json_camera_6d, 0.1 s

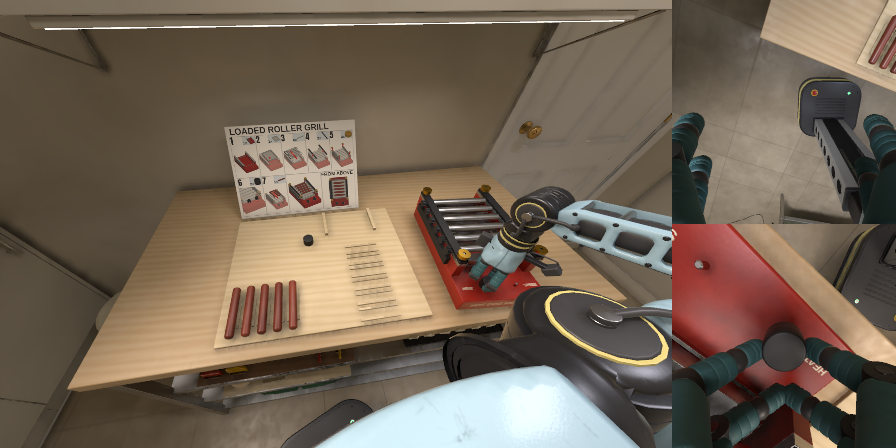R 353 129 544, -1 70 71, -66 53 -53, 25, tips 18 -20 130, 19 21 131, -19 6 125, -19 -5 126. L -440 105 137, 0 70 72, 88 -34 33, 112, tips 19 66 131, 19 -66 131, -19 -66 131, -19 66 131. Base. Head -28 46. Camera 559, 0 -70 -72
{"right": {"position": [0.353, 0.129, 0.544], "rotation": [0.751, 0.476, -0.457, -0.660, 0.531, -0.532], "gripper": 0.025, "thumb": [0.018, -0.020, 0.130], "index": [0.019, 0.021, 0.131], "middle": [-0.019, 0.006, 0.125], "ring": [-0.019, -0.005, 0.126]}, "left": {"position": [-0.440, 0.105, 0.137], "rotation": [-0.475, -0.630, 0.614, 0.880, -0.341, 0.331], "gripper": 0.112, "thumb": [0.019, 0.066, 0.131], "index": [0.019, -0.066, 0.131], "middle": [-0.019, -0.066, 0.131], "ring": [-0.019, 0.066, 0.131]}, "base": [0.000, 0.000, 0.000], "head": [-0.495, 0.799]}

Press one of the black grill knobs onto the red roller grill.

{"right": {"position": [0.353, 0.135, 0.550], "rotation": [0.752, 0.476, -0.457, -0.659, 0.531, -0.532], "gripper": 0.010, "thumb": [0.018, 0.003, 0.119], "index": [0.018, -0.017, 0.109], "middle": [-0.019, -0.013, 0.113], "ring": [-0.019, 0.013, 0.114]}, "left": {"position": [-0.440, 0.105, 0.137], "rotation": [-0.475, -0.630, 0.614, 0.880, -0.341, 0.331], "gripper": 0.112, "thumb": [0.019, 0.066, 0.131], "index": [0.019, -0.066, 0.131], "middle": [-0.019, -0.066, 0.131], "ring": [-0.019, 0.066, 0.131]}, "base": [0.000, 0.000, 0.000], "head": [-0.494, 0.799]}
